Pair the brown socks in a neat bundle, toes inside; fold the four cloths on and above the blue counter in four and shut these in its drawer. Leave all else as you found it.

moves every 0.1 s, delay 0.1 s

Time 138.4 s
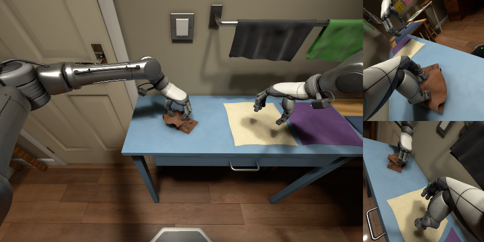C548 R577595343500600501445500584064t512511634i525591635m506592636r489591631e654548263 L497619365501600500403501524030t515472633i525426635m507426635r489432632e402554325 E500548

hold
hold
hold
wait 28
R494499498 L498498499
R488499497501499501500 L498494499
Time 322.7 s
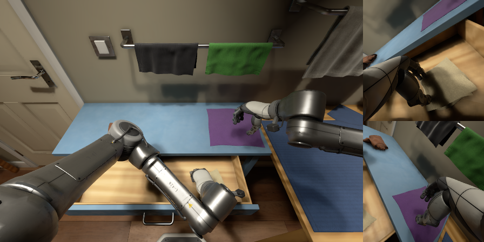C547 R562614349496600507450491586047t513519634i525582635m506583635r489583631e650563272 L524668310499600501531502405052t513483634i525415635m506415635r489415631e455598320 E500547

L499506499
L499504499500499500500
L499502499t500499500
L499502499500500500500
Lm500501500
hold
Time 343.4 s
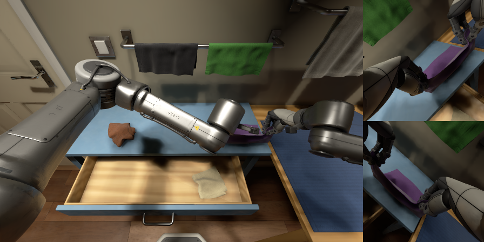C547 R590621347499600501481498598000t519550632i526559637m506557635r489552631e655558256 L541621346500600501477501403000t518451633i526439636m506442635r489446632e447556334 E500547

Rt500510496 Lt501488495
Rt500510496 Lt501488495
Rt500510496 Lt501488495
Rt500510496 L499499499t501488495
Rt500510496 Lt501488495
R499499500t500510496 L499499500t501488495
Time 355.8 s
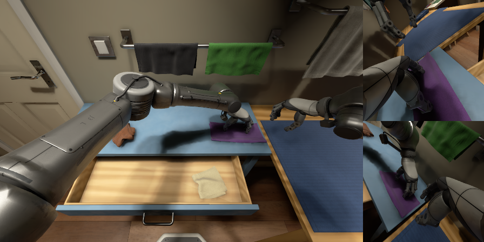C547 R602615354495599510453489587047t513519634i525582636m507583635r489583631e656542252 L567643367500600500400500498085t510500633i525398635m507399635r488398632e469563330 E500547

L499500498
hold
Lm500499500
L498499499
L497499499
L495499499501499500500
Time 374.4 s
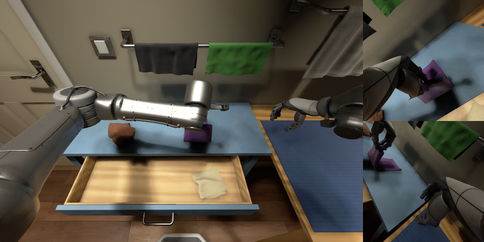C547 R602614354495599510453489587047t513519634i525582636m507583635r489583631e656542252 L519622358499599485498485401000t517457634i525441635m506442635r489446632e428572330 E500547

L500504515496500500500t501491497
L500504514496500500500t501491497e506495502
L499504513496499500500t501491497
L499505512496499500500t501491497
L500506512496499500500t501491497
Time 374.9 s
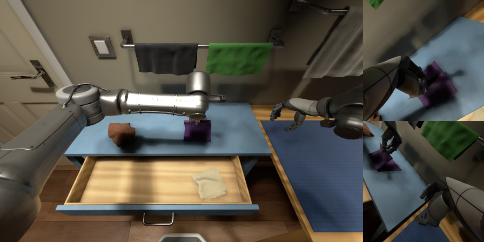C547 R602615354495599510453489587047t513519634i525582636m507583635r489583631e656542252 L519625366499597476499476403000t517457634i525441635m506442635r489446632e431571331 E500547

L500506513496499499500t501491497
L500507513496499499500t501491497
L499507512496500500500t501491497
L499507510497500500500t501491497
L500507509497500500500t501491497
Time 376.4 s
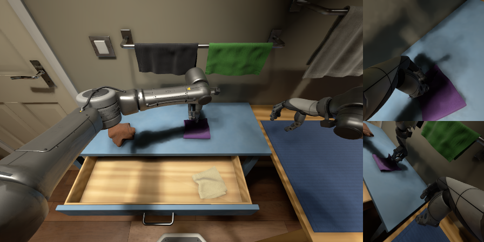C547 R602614354495599510453489587047t513519634i525582636m507583635r489583631e656542252 L519638380500590456500456410000t517457634i525441635m506442635r489446632e442574330 E500547

L499504501t501491497
L499502500t501491497
L499500499500500500500t501491497
L499499499t501491497
Lt501491497
Lt501491497
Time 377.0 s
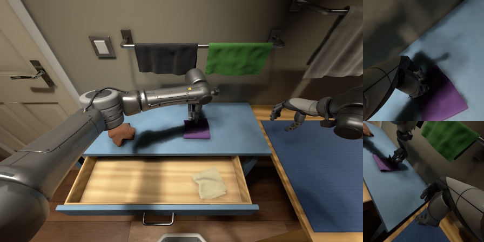C547 R602614354495599510453489587047t513519634i525582636m507583635r489583631e656542252 L520640380500589454500454411000t517457634i525441635m506442635r489446632e444575330 E500547

Lt501491497
L499499501502500500500t501491497
L499499503503500500500t501491497
L499499503504500500500t501491497
L499499503504500500500t501491497
L499499502503500500500t501491497
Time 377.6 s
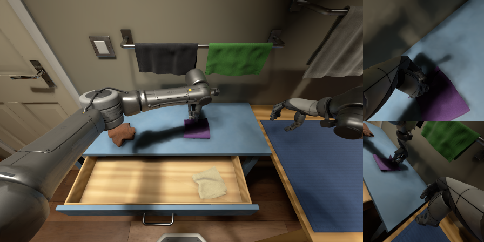C547 R602614354495599510453489587047t513519634i525582636m507583635r489583631e656542252 L520640382499591458500458409000t517457634i525441635m506442635r489446632e444575330 E500547

L499499501502500499500t501491497
L499499500t501491497
Lt501491497
Lt501491497
Lt501491497
Lt501492497
Lt500496499i499503499m500501499r500497500
Lt499502500i500498500m500497500r500493500
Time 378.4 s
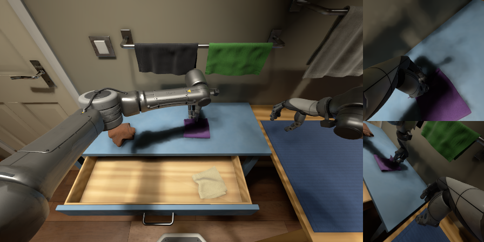C547 R602614354495599510453489587047t513519634i525582636m507583635r489583631e656542252 L520640383500592461500461408000t517457634i525441635m506442635r489446632e443576330 E500547

L499499498501500500500t499504501i500497500m500496500r500492500
L499498498t499505500i500496500m500495500r500493500
Li500496500
L499498499501500500500t499503500i500497500m500497500r500497500
L499498499t500503500i500498500r500498500
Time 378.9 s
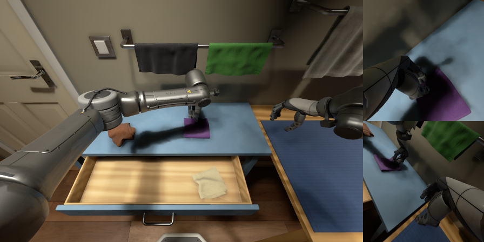C547 R602614354495599510453489587047t513519634i525582636m507583635r489583631e656542252 L520640383500592461500461408008t517462634i525437635m506437635r489437632e443576330 E500547

L499498499501500500500t499504500i500496500m500497500r500496500
L499498499501500500500i500497500
L499498500502500500500t499503500i500497500m500497500r500496500
L499498501502500500500t500503500i500497500m500497500
L499498502503500500500t499504500i500496500m500496500r500496500
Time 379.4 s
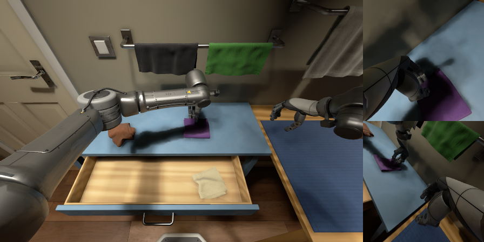C547 R602614354495599510453489587047t513519634i525582636m507583635r489583631e656542252 L520639383500593463500463407017t516466634i525433635m506433635r489432632e442575330 E500547

L499497503503500500500
L499497502503500500500t499503500i500497500m500497500r500497500
L499497502503500500500t500503500i500497500m500497500r500497500
L499497501504500500500t499503500i500497500m500496500r500497500
L499497501504500499500t499503500i500497500m500496500r500497500e499497501
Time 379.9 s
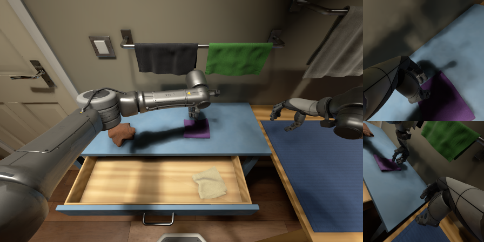C547 R602614354495599510453489587047t513519634i525582636m507583635r489583631e656542252 L520639385499595468500468405028t515471634i525427635m507428635r489427632e442575330 E500547

L499497499504500499500t499503500i500497500r500497500
L499495498505500500500t499503500i500497500m500497500r500497500
L499493498505500500500t499503500i500497500m500497500r500497500
L499491498506500500500t500503500i500497500r500497500
L499490497506500500500t499503500i500497500m500497500r500497500
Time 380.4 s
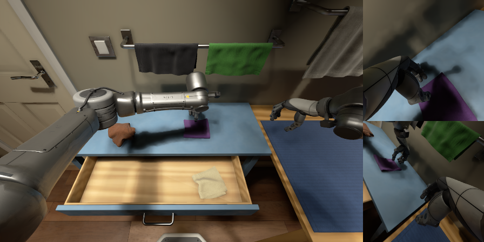C547 R602615354495599510453489587047t513519634i525582636m507583635r489583631e656542252 L520637385500597476500476403037t514476634i525423635m507422635r489422632e439575330 E500547

L499489496506500500500
L499489496506500500500t499503500i500497500m500497500r500497500
L499490497506500500500
L499492496506500500500t499503500i500497500m500497500r500497500
L499493494505500500500t500503500
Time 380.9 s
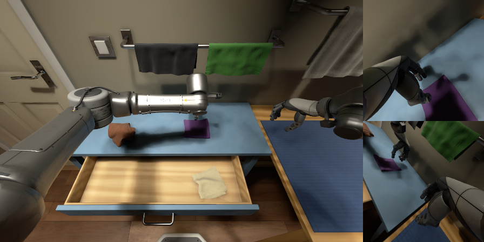C547 R602615354495599510453489587047t513519634i525582636m507583635r489583631e656542252 L520632385500599487500487401046t514480634i525418635m507418635r489418632e436574330 E500547

L499493491505500499500t499503500i500497500m500497500r500497500
L499493488505500499500t499503500i500497500m500497500r500497500
L499494485505500500500
L499495483505501500500t499503500i500497500m500497500r500497500
L499495480505501500500e495499500
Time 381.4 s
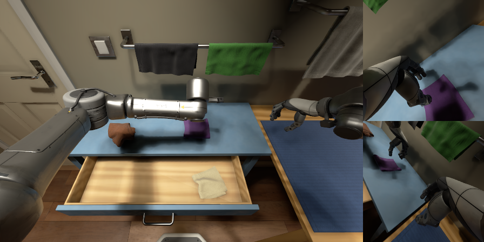C547 R602615354495599510453489587047t513519634i525582636m507583635r489583631e656542252 L520629381500600497500497400054t513484634i525414635m507414635r489414632e433575330 E500547

L499494479505500500500t499504500i500497500m500497500r500497500e496499500
L499494478505500500500t500502500
L499495477504501500500t499504500i500496500m500497500r500496500
L499495478503501500500t500502500i500497500r500497500
L499496479503500500500t499504500i500496500m500496500r500496500
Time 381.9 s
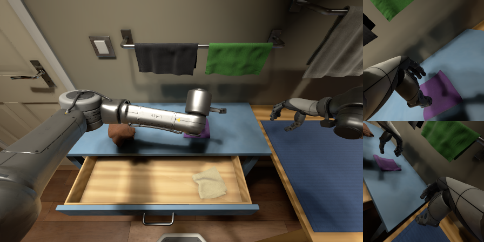C547 R602614354495599510453489587047t513519634i525582636m507583635r489583631e656542252 L520626370500600507499507400062t512488634i525410635m507410635r489409632e430576329 E500547

L500497479503500501500t500502500i500498500r500498500
L500497480503501501500t499504499i500497500m500496500r500497500
L499497483502501500500
L499498486502500500500t499504500i500496500m500497500r500496500e500500500
L499498490501500500500
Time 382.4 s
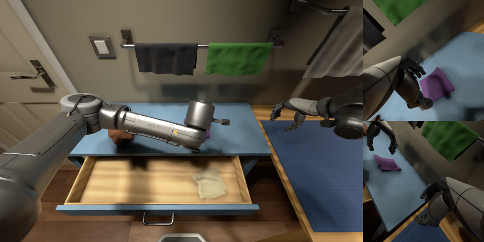C547 R602615354495599510453489587047t513519634i525582636m507583635r489583631e656542252 L520624360500599513498513401072t511493633i525405635m507405635r489405632e429578328 E500547

hold
hold
hold
hold
L499501497t500501500i500499500m500498500r500499500
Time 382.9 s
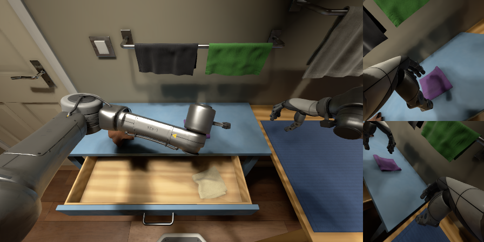C547 R602615354495599510453489587047t513519634i525582636m507583635r489583631e656542252 L520624358500599513498513401077t511496634i525402635m507403635r488402632e430578329 E500547

L499504496501500500500
L499506494t500503500i500497500m500496500r500497500
L499507493501501500500t500501500i500498500m500498500r500498500
L499509492t499504500i500496500m500496500r500496500
L499510492t500502500i500498500m500499500r500498500
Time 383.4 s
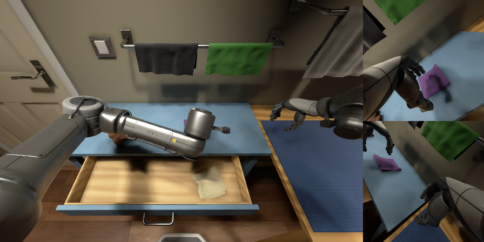C547 R602615354495599510453489587047t513519634i525582636m507583635r489583631e656542252 L520627356500599515497515401082t511498634i525400635m507399635r488399632e430580328 E500547

L498510491501500500500t499504500i500496500m500496500r500496500
L498510491t500501500i500498500m500498500r500498500
L499510491501501499500t499504500i500496500m500496500r500496499
L499511491501501500500t500502500i500498500m500498500r500498499e500505498
L498510492t499504500i500496500m500496500r500496500
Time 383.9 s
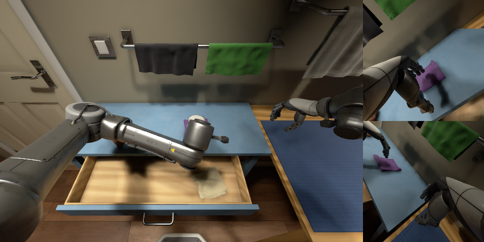C547 R602615354495599510453489587047t513519634i525582636m507583635r489583631e656542252 L520633352501599516496516401093t510504634i525394635m507395635r488394631e429584326 E500547

L499508493501500500500t500501500i500499500m499498500r500498500
L499506494t499503500i500497500m499496500r500496500
L499504496m500497500
L499502497
hold
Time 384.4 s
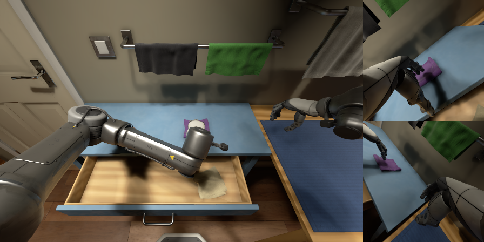C547 R602615354495599510453489587047t513519634i525582636m507583635r489583631e656542252 L519637349500599517496517402102t509508634i525390635m506390635r488389631e430587325 E500547

hold
hold
L499502499
L499506499
L499509499
L499510499
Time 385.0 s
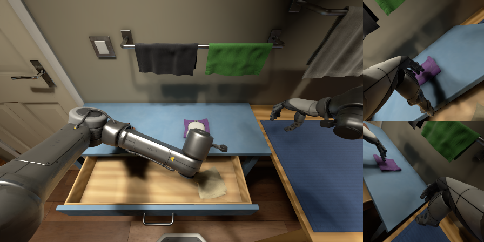C547 R602615354495599510453489587047t513519634i525582636m507583635r489583631e656542252 L519639349500599517496517402102t509508634i525390635m507389635r488389631e430588325 E500547

L499511499
L499512499e501504499
L499510499
L499507499t500498500i500502500m500502500r500502500
L499503498501500500500t500496501i499503501r500505500
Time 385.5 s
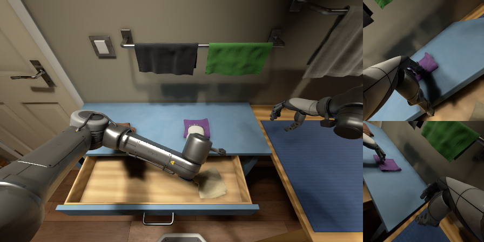C547 R602614354495599510453489587047t513519634i525582636m507583635r489583631e656542252 L519645349500599517496517402102t509508634i525390635m507390635r488389631e430590324 E500547

L499501497t500492501i499505501m500503500r500507500
L499499496501500499500t500498500i500503500m500503500r500502500
L500499496501500499500i500501500m500501500r500502500
L499499497501500500500t500495500i500503500m500503500r500503500
L499499496501500500500t500493501i500504501r500504500
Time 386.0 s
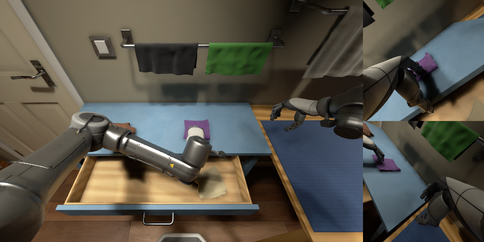C547 R602614354495599510453489587047t513519634i525582636m507583635r489583631e656542252 L520645348501598519496519402094t510503634i525394636m507393635r488395631e430592323 E500547

L499499496501500500500t500502499i500499499m500502500r500501500
L500500496501500500500t500502499i500501499m500504500r500502500
L500500496502500500500t500500499i500502499m500506500r500502500
L499499496t501496500i500505500r500504500
L499499496501500500500t501496500i500506500m500505500
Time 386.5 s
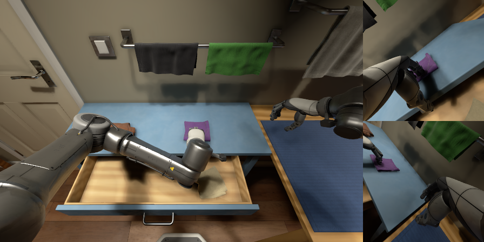C547 R602614354495599510453489587047t513519634i525582636m507583635r489583631e656542252 L520646347501598521496521402085t510500634i525398635m507399635r488399631e430593323 E500547

L499499497501500500500i500503500m500501500r500504500
L499499497502500500500t500493500i500504500m500503500r500505500
L499499496t500498500m500503500r500503500
L499499496502500500500t501496500i500505500m500505500r500503500
L499500496t500497500i500503500m500501500r500504500
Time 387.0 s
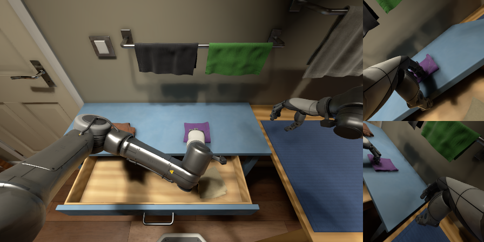C547 R602614354495599510453489587047t513519634i525582636m507583635r489583631e656542252 L520645345500597524496524403073t511493634i525404635m506404635r488405631e431593322 E500547

L500500496502500499500t500492500i500505500m500502500r500504500
L500499496t500499500i500503500m500503500
L499499496502500500500t500497500i500505500m500505500r500502500
L499500496502500500500t501497500i500505500m500505500r500503500
L499500496502500500500m500505500r500503500e503499501
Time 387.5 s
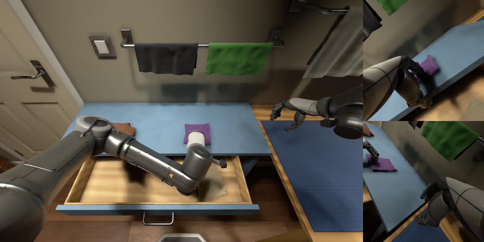C547 R602614354495599510453489587047t513519634i525582636m507583635r489583631e656542252 L520645344501596527496527404063t512488634i525410635m506409635r489410631e431595322 E500547

L499499496503500500500t500498500i500502500m500501500r500505500
L500499496503500500500t500494500i500504500m500502500r500505500
L500500496502500500500t500498500i500503500m500502500r500502500
L499500496503500500500t501496500i500504500m500505500r500502500
L499500496503500500500t501496500i500505500m500505500r500503500
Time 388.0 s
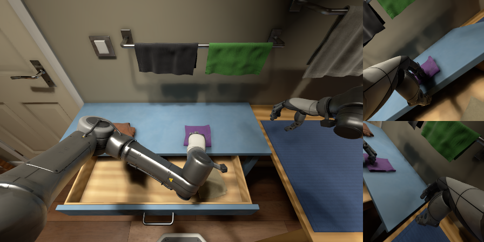C547 R602614354495599510453489587047t513519634i525582636m507583635r489583631e656542252 L520645342501595531496531405052t513483634i525415635m506413635r489416631e433595322 E500547

L499499496503500500500m500505500r500504500
L499499496503500500500t501496500i500504500m500505500r500504500
L499500495504500499500i500503500m500505500r500503500
L499500496504500499500t500497500m500501500r500505500
L499500496504500500500t500501500m500501500r500501500
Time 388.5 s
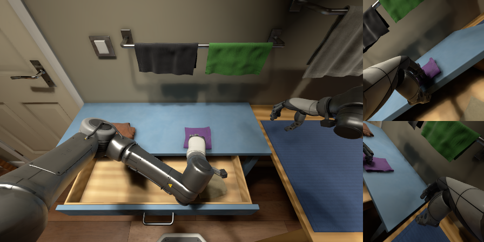C547 R602614354495599510453489587047t513519634i525582636m507583635r489583631e656542252 L520645341502593537496537407040t514477634i525421635m506421635r489421631e433597321 E500547

L500500496504500500500t500498500i500503500m500503500r500502500
L500499497503500500500t500496500i500502500m500501500r500504500
L499499498t500499500i500501500m500501500r500501500
Lt500499500i500501500r500501500
Lt500495499i500503500m500502500r500503500
Lt500500499i501500500m501500500r500499500
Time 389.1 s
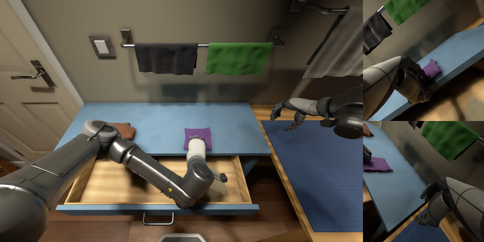C547 R602614354495599510453489587047t513519634i525582636m507583635r489583631e656542252 L520646340501591542496542409036t514475634i525423635m506422635r489424631e435598320 E500547

L499499500499500500500t500496500i500502500m500501500r500502500
Lt500501501m500501500r500499500
L500500498501500500500i500501500m500501500r500502500
L500500496504500500500t500496499i500504499m500503500r500504500
L499500495505500499500t500498500i500503500r500502500
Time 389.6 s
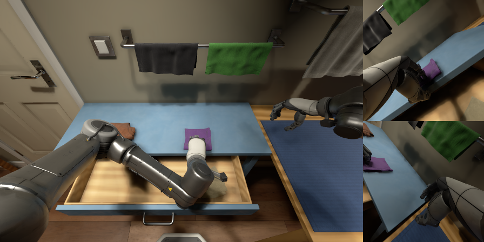C547 R602614354495599510453489587047t513519634i525582636m507583635r489583631e656542252 L520645340501591542496542409032t515473634i525425635m507424635r489426631e435598320 E500547

L499500495506500499500t501497500i500504500m500505500r500502500e504500500
L499500496506500500500t500501500i500499500m499500500r500502500
L499500496506500500500t500495499i500503500m500502500r500504500
L500500496505500500500t500498500i500503500m500503500r500502500
L499499496t500497500i500505500m500505500r500503500
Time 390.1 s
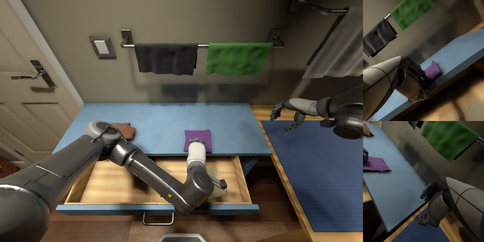C547 R602615354495599510453489587047t513519634i525582636m507583635r489583631e656542252 L520646338502586551496551414026t515469634i525428635m506427635r489430631e437599320 E500547

L499498497t500498501i500505500m500505500r500503500
L499498497t500497501i500505500m500505500r500504500
L499498496t501497500i500505500m500505500r500504500
L499498496t501495500i500506500m500505500r500504500
L499498497t501495500i500505500m500506500r500504500
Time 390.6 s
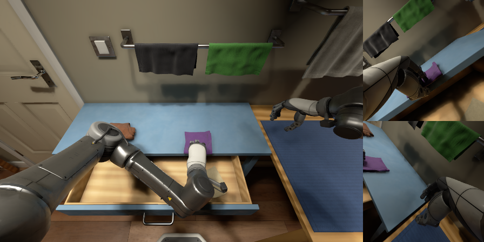C547 R602615354495599510453489587047t513519634i525582636m507583635r489583631e656542252 L520645337502585553496553415014t516465635i525435636m506434636r489436631e438600319 E500547

L500498497t501495500
Lt500495499i499505499m500503499r500505500
Lt501491497i499507498m500505498r500507500
Lt501490497i499508498
Lt500493498i499507498
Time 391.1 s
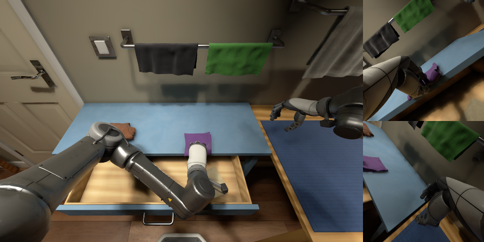C547 R602615354495599510453489587047t513519634i525582636m507583635r489583631e656542252 L520645336502585553496553415004t517459634i525439636m507438636r489443632e438600319 E500547

Lt500495499i499506498
Lt500496499m500503499
Lt500497499i499505498
Li499504499
Lt500498499
Lm500502499
Lt500498500i500503499r500501500
hold
Lt500496499i499503499
Lt501491497i499506498m499504499r500501499
Lt501488496i498508497m499505498
Lt501489497
Lt501490497r500501500
Lt501490497i499508497
Lt501491497
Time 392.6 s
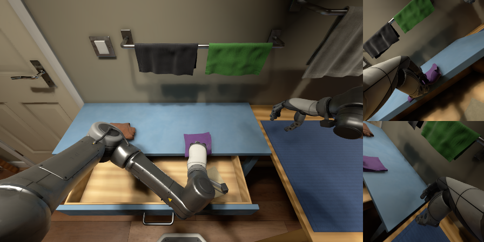C547 R602615354495599510453489587047t513519634i525582636m507583635r489583631e656542252 L520644336502585553496553415002t517458634i525440636m506440636r489446632e438600319 E500547

Lt501491497
Lt501491497
Lt501491497
L499498499t501491497
L499495500499500500500t501491497
L499491500498500500500t501491497
L499488500498500500500t501491497
L499485500498500500500t501491497e499491505
L499484500498500500500t501491498e499490506
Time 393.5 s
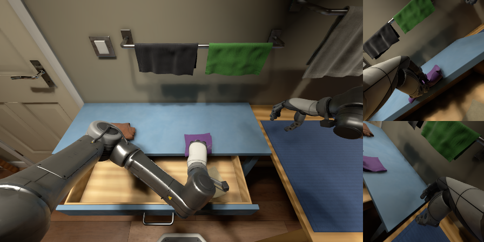C547 R602615354495599510453489587047t513519634i525582636m507583635r489583631e656542252 L520641336502586551496551414001t517458634i525441636m506440635r489446632e437599320 E500547

L499484499t501491498e499492505
L499485499499500500500t501491497e499493504
L499484499499501500500t501491497r500501500e499492504
L499482499499502500500t501491497e497491505
L498481498499503500500t501491497e495489506
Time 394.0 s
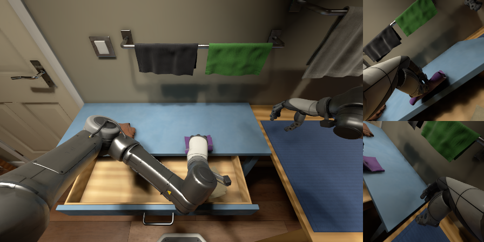C547 R602615354495599510453489587047t513519634i525582636m507583635r489583631e656542252 L520634336502588548496548413001t517458634i525441636m506440635r489446632e437595322 E500547

L497481497499504500500t501491497e493487506
L497481497500505500500t501491497e492486506
L497483496500506500500t501491497e490486506
L496487496500507500500t501491497
L496491496500508500500t501491497
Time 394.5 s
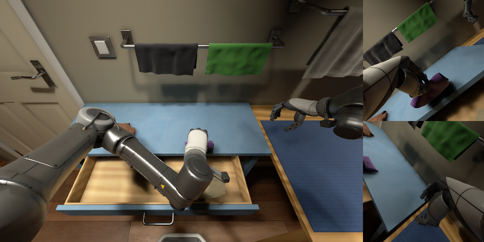C547 R602615354495599510453489587047t513519634i525582636m507583635r489583631e656542252 L519624335506588547488547413001t517458634i525441636m506440635r489447632e433588325 E500547

L496495496500508500500t501491497
L496498494500509499500t501491497
L495500493500510499500t501491497
L494500492500512500500t501491497
L493500492500513500500t501491497e477484501
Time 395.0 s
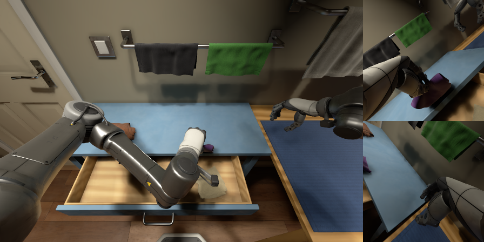C547 R602615354495599510453489587047t513519634i525582636m507583635r489583631e656542252 L518622333513588545475547416001t517458634i525441636m506440635r489447632e425583326 E500547

L493500491501514499500t501491497e475483500
L493500491501514499500t501491497e472483499
L493500491500515499500t501491497e472483496
L493500491500516499500t501491497e471482495
L493501491501516499500t501491497e472483494
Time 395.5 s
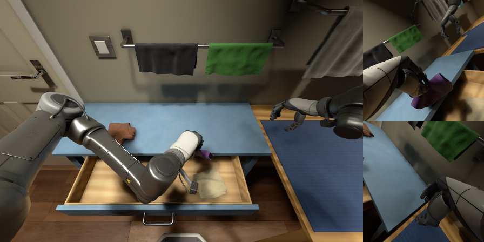C547 R603615354495599510453489587047t513519634i525582636m507583635r489583631e656542252 L516622329525588541454548425001t517458634i525441636m506440635r489447632e413575325 E500547

L493501491501515499500t501491497
L494501492500515500500t501491497
L494501493500515500500t501491497
L494501493500514499500t501491497
L494502494500513499500t501491497e480488492
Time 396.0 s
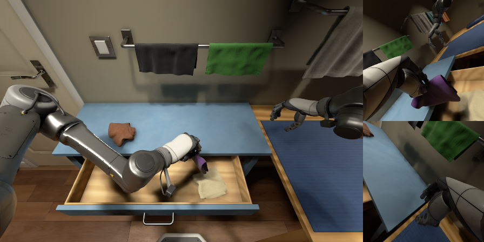C547 R603615354495599510453489587047t513519634i525582636m507583635r489583631e656542252 L513623324536587534436549441001t517458634i525441636m506441635r489447632e400567322 E500547

L495502495500513499500t501491497e482489492
L496504496500514499500t501491497e484493491
L496506495500514499500t501491497e484498490
L495508495500514499500t501491497e484502489
L495509495500514499500t501491497e484508487
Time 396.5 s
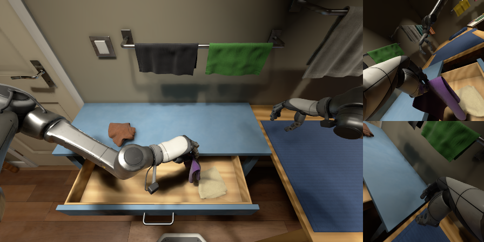C547 R603615354495599510453489587047t513519634i525582636m507583635r489583631e656542252 L512625321544586525424551459001t517458634i525441636m506441635r489447632e391563317 E500547

L496510495499514499500t501491497e485514486
L496511496499514499500t501491497e485522483
L496511496500513499500t501491497e484532478
L496512496500512499500t501491497e485543472
L496512496500512499500t501491497e488551467
